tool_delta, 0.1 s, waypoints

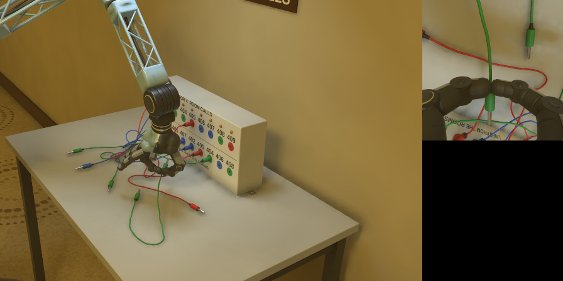R -135 800 1424, -3 98 20, -97 -8 23, 0, tips 0 -14 158, 30 126 155, 0 7 160, -30 126 155. Base. Camera 888, 1 43 90, 100 -3 0

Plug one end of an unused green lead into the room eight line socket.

R485490498501503510501t500503498i500500501m500495497 B500500500
